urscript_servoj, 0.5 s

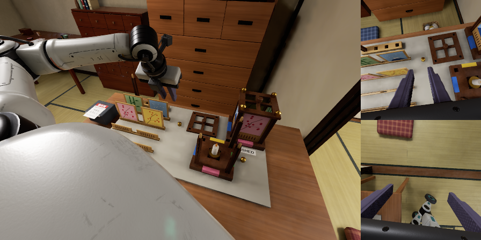R joints 154 58 -137 56 -72 115 -126, 400 -570 501, 0 0 -100, -91 -41 0, 128. L joints 106 90 -99 128 -112 84 67, 426 438 276, 42 22 -88, 47 -88 0, 32. Torso joints 390. Base. Head 46 45. Camera 126 59 622, 49 52 -70, 73 -69 0
servoj([2.6847, 1.0118, -2.3985, 0.9687, -1.2512, 2.0101, -2.1965]) # right
rq_move(0) # right
servoj([1.8435, 1.5633, -1.7331, 2.2296, -1.9499, 1.4588, 1.1628]) # left
rq_move(191) # left
set_torso([0.390])
set_base([0.000, 0.000, 0.0000])
set_head([0.8111, 0.7802])

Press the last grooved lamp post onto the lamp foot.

servoj([2.6854, 1.0120, -2.3988, 0.9701, -1.2520, 2.0099, -2.1959]) # right
servoj([1.7793, 1.7016, -1.6934, 1.9466, -1.9261, 1.2750, 0.7768]) # left
set_head([0.8081, 0.7795])
